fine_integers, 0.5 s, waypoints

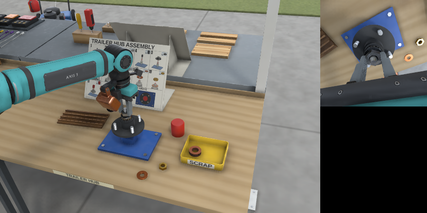R 603 -211 165, 0 0 -100, -17 -99 0, 31. Base. Camera -200 -740 863, 73 35 -59, 39 -92 -6
60278,-21142,16454,-31274,2630,19,3114,0,0,0

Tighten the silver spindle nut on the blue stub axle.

60358,-21150,16382,-30706,-6611,54,4713,7,0,1
